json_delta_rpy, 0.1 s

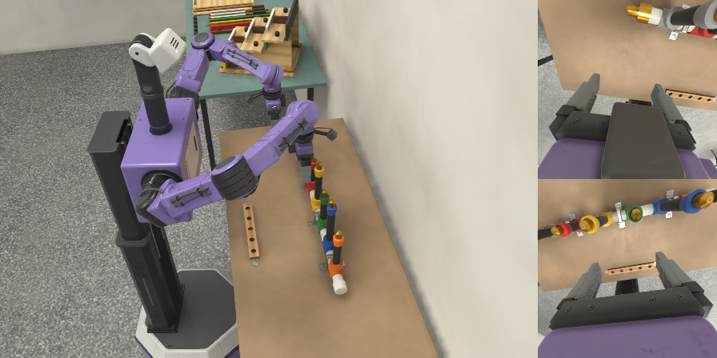R 478 -27 1095, 1 0 -100, 14 -99 0, 94. L 380 305 1019, 0 0 -100, 14 -99 0, 94. Base. Camera 429 -1179 2146, -4 72 -69, 100 1 -4

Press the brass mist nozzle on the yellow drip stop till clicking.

{"right": {"position": {"x": -13.7, "y": -17.2, "z": 6.4}}}
